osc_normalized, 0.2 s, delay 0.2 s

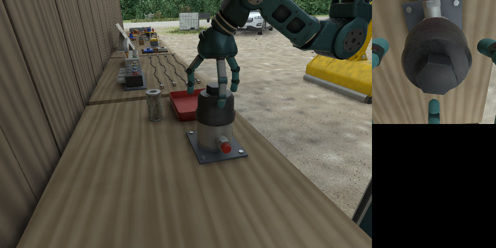R 328 273 170, 0 1 -100, -95 -30 -1, 123, tips 0 -72 153, 60 35 153, -60 34 153. Base. Camera 13 728 364, 60 -65 -47, -74 -67 -3

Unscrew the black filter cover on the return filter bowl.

[0.034, 0.112, -0.047, 0.006, -0.007, -0.086, -1.00, 0.000, -0.015, -0.007, 0.000, 0.000, 0.000, 0.000, 0.000, 0.000, 0.000, 0.000, 0.000]
